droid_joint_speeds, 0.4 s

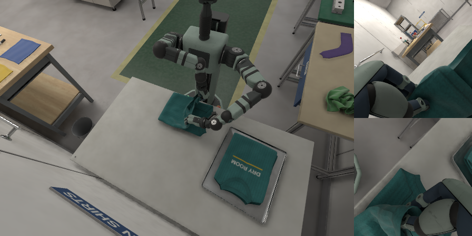R joints 121 -7 83 103 64 -20 -58, 317 98 924, 0 -46 -89, 10 88 -46, 0, tips 13 30 105, 18 43 106, 3 43 106, -11 39 103. L joints 104 49 60 92 6 -44 -98, 515 99 924, 0 -49 -87, -11 87 -48, 1, tips 14 -29 104, 18 -43 106, 4 -42 106, -11 -39 103. Torso joints 664. Base. Camera 927 308 1859, -38 -27 -89, -45 89 -8

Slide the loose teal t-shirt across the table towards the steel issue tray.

[-0.19, -0.37, -0.25, -0.31, -0.04, 0.11, -0.04, 1.00, 0.000, 0.000, 0.000, 0.000, 0.000, 0.000, 0.000, 0.000, 0.000, 0.000, 0.000, 0.000, -0.39, 0.03, -0.02, -0.23, -0.30, -0.17, -0.17, 1.00, 0.000, 0.000, 0.000, 0.000, 0.000, 0.000, 0.000, 0.000, 0.000, 0.000, 0.000, 0.000, 0.001, 0.000, 0.000, 0.000]
